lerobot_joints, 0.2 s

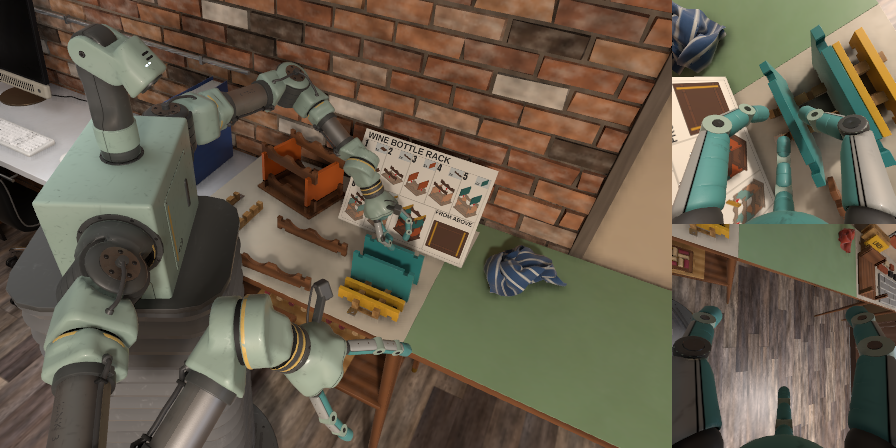R joints 53 82 -25 141 113 -92 137, 408 -307 397, 61 26 -75, 56 -81 18, 142, tips 0 -82 147, 71 41 147, -71 41 147. L joints 91 54 -120 97 -118 35 -73, 582 285 128, 46 -26 -85, -50 -87 0, 39, tips 0 27 147, 24 -14 146, -24 -14 146. Torso joints 496. Base. Camera 323 -710 1020, 7 76 -64, 100 -4 6
{"right_j1.pos": 52.9, "right_j2.pos": 81.8, "right_j3.pos": -24.8, "right_j4.pos": 141.3, "right_j5.pos": 112.8, "right_j6.pos": -92.0, "right_j7.pos": 137.0, "right_grip.pos": 100, "right_thumb_x.pos": 0.0, "right_thumb_y.pos": -81.8, "right_thumb_z.pos": 146.7, "right_index_x.pos": 70.7, "right_index_y.pos": 40.8, "right_index_z.pos": 146.7, "right_middle_x.pos": -70.7, "right_middle_y.pos": 40.8, "right_middle_z.pos": 146.7, "left_j1.pos": 90.6, "left_j2.pos": 53.6, "left_j3.pos": -120.2, "left_j4.pos": 97.2, "left_j5.pos": -118.1, "left_j6.pos": 35.2, "left_j7.pos": -73.4, "left_grip.pos": 28, "left_thumb_x.pos": 0.0, "left_thumb_y.pos": 27.5, "left_thumb_z.pos": 146.6, "left_index_x.pos": 24.4, "left_index_y.pos": -14.0, "left_index_z.pos": 146.4, "left_middle_x.pos": -23.7, "left_middle_y.pos": -14.2, "left_middle_z.pos": 146.1, "t1.pos": 496.5, "forward.pos": 0.0, "left.pos": 0.0, "turn_left.pos": 0.0}

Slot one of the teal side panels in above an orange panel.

{"right_j1.pos": 52.9, "right_j2.pos": 81.8, "right_j3.pos": -24.8, "right_j4.pos": 141.3, "right_j5.pos": 112.8, "right_j6.pos": -92.0, "right_j7.pos": 137.0, "right_grip.pos": 100, "right_thumb_x.pos": 0.0, "right_thumb_y.pos": -81.8, "right_thumb_z.pos": 146.7, "right_index_x.pos": 70.7, "right_index_y.pos": 40.8, "right_index_z.pos": 146.8, "right_middle_x.pos": -70.7, "right_middle_y.pos": 40.8, "right_middle_z.pos": 146.8, "left_j1.pos": 87.4, "left_j2.pos": 52.6, "left_j3.pos": -119.6, "left_j4.pos": 95.0, "left_j5.pos": -119.5, "left_j6.pos": 32.9, "left_j7.pos": -72.2, "left_grip.pos": 28, "left_thumb_x.pos": 0.0, "left_thumb_y.pos": 27.3, "left_thumb_z.pos": 146.2, "left_index_x.pos": 24.5, "left_index_y.pos": -13.5, "left_index_z.pos": 145.6, "left_middle_x.pos": -23.6, "left_middle_y.pos": -14.2, "left_middle_z.pos": 146.1, "t1.pos": 496.5, "forward.pos": 0.1, "left.pos": -0.1, "turn_left.pos": 0.0}
